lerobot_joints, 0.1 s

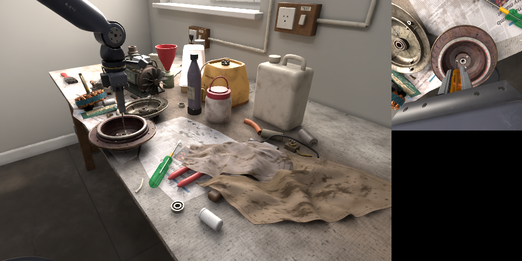R joints -5 57 73 0 50 -164, 585 48 125, 0 0 -100, -19 -98 0, 19. Torso joints 570. Base. Camera 348 -702 461, 50 71 -49, 82 -58 0
{"j1.pos": -5.1, "j2.pos": 57.0, "j3.pos": 73.2, "j4.pos": 0.1, "j5.pos": 49.7, "j6.pos": -164.1, "grip.pos": 17, "t1.pos": 570.3, "forward.pos": 0.0, "left.pos": 0.0, "turn_left.pos": 0.0}

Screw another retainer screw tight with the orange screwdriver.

{"j1.pos": -5.0, "j2.pos": 57.6, "j3.pos": 73.1, "j4.pos": 0.4, "j5.pos": 49.3, "j6.pos": -159.7, "grip.pos": 0, "t1.pos": 570.3, "forward.pos": 0.1, "left.pos": 0.0, "turn_left.pos": 0.0}
